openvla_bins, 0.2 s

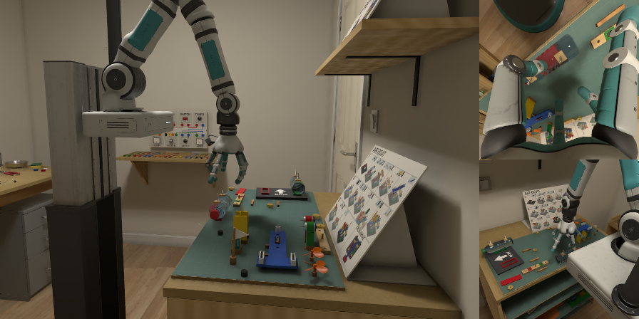R -40 64 1184, -1 99 16, 99 3 -12, 72, tips 0 -44 146, 109 -35 133, 26 36 146, -26 36 146, -113 -37 129. Base. Camera 1245, 1 -99 -15

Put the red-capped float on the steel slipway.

114 139 116 128 128 128 117 128 128 128 128 128 128 128 128 128 128 128 128 128 128 128 128 128 128
